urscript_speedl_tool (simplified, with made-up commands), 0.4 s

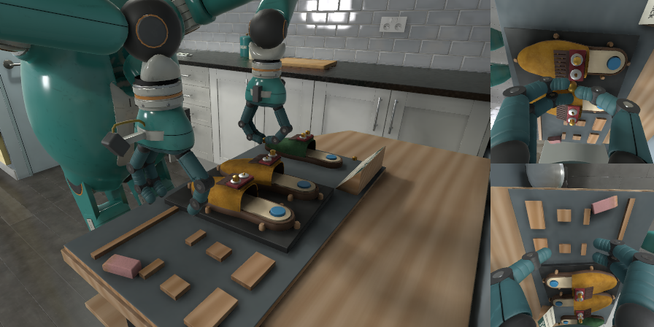R -107 248 392, 1 100 0, -83 1 55, 60, tips 0 -39 138, 12 38 139, -12 38 139. L 41 257 649, -1 100 0, 84 1 -54, 3, tips 0 12 129, 12 -11 131, -12 -5 129. Base. Camera 1192, 0 43 90, 100 0 0

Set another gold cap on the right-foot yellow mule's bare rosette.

right: speedl(in_tool([0.000, 0.000, 0.000, 0.00, 0.00, 0.00]), a=5)
right: rq_move(134)
right: set_thumb([0.000, 0.000, 0.000])
right: set_index([0.000, 0.000, 0.000])
right: set_middle([0.000, 0.000, 0.000])
left: speedl(in_tool([0.001, 0.016, 0.060, 0.00, 0.00, 0.00]), a=5)
left: rq_move(255)
left: set_thumb([0.000, 0.000, 0.000])
left: set_index([0.000, 0.000, 0.000])
left: set_middle([0.000, 0.000, 0.000])
set_base([0.000, 0.000, 0.000])
